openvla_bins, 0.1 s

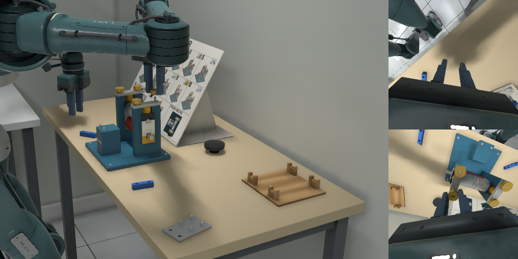R -103 -105 1361, -2 94 35, -85 -19 49, 23. L -371 -62 1645, -2 94 35, 38 -32 87, 30. Base. Camera 576, 1 -94 -35

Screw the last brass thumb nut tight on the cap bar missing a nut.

128 129 128 128 128 127 30 128 128 128 128 128 128 69 128 128 128
